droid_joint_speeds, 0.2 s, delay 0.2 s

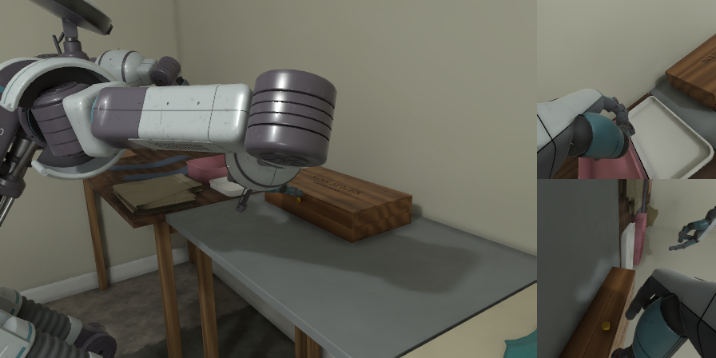R joints -43 109 49 141 -9 -36 24, 628 -190 111, 87 -12 -47, 15 99 2, 32, tips 21 22 153, 22 94 155, 9 55 93. L joints 149 74 -113 131 65 -60 54, 646 277 207, 8 -1 -100, -98 17 -8, 0, tips 44 -96 117, 41 -136 150, 8 -50 80. Torso joints 369. Base. Camera -131 -1148 497, 56 78 -28, 81 -59 -4

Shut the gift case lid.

[0.58, -0.17, -0.24, 0.02, 0.96, 0.10, -0.42, 0.68, 0.005, -0.007, 0.000, 0.000, 0.003, 0.000, 0.000, 0.000, 0.000, 0.00, 0.00, 0.00, 0.00, 0.00, 0.00, 0.00, 1.00, 0.000, 0.000, 0.000, 0.000, 0.000, 0.000, 0.000, 0.000, 0.000, 0.000, 0.000, 0.000, 0.00]
